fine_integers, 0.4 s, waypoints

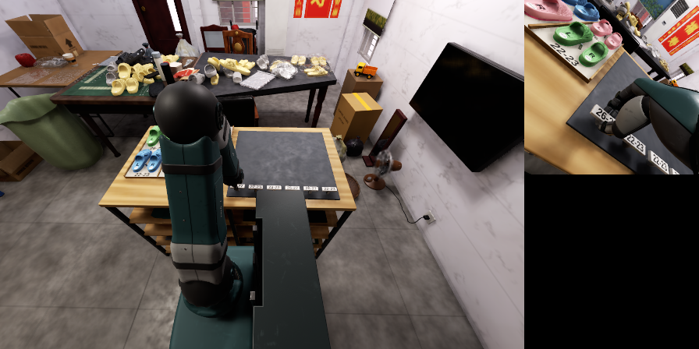R 56 -428 49, 0 0 -100, -4 -100 0, 18, tips 15 27 125, 21 59 126, 4 60 126. Base. Head -90 50. Camera -60 95 746, 0 -64 -77, -100 0 0
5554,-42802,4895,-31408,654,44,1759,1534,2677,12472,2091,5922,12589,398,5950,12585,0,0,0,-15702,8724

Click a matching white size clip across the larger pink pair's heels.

5652,-47041,9624,-31410,517,44,0,1726,4770,11852,2013,4564,12063,391,5414,12307,3,0,-1,-15694,8725
